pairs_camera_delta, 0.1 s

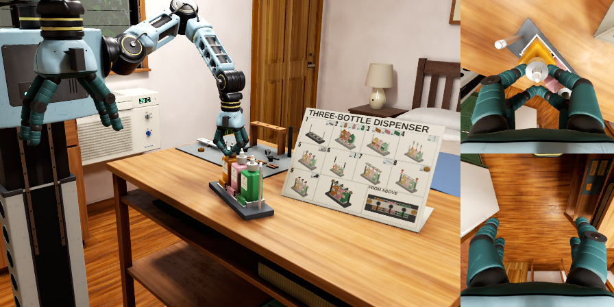R -246 -41 662, -1 95 31, 74 -20 64, 112, tips 19 -66 131, 19 66 131, -19 66 131, -19 -66 131. L 0 -5 1330, -1 95 31, 93 12 -35, 24, tips 18 20 130, 19 -20 131, -19 -5 125, -19 5 125. Base. Camera 548, 1 -95 -31

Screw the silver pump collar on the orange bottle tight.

R: position x=+0 y=+0 z=+0 | L: position x=-7 y=-2 z=+5 rotation rx=-0.4 ry=+25.8 rz=+7.9 grip=-15 thumb thumb_x=+0 thumb_y=-30 thumb_z=-15 index index_x=+0 index_y=+44 index_z=-29 middle middle_x=+0 middle_y=+25 middle_z=-17 ring ring_x=+0 ring_y=-25 ring_z=-18 | base forward=+0 left=+0 turn_left=+0.0
